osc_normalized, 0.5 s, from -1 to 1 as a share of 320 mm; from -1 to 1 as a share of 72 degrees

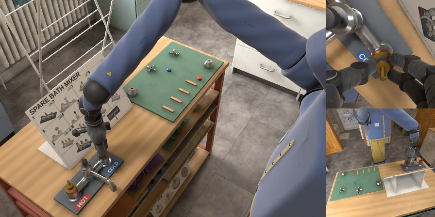R 760 138 100, 0 -1 -100, 69 -72 0, 17, tips 0 -17 176, 15 24 178, -15 22 179. Base. Camera 175 694 1192, 33 -58 -74, -88 -48 -1

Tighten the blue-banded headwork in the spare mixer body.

[0.013, 0.002, 0.000, -0.007, -0.004, -0.791, 0.97, 0.000, 0.000, 0.000, 0.000, 0.000, 0.000, 0.000, 0.000, 0.000, 0.000, 0.000, 0.000]
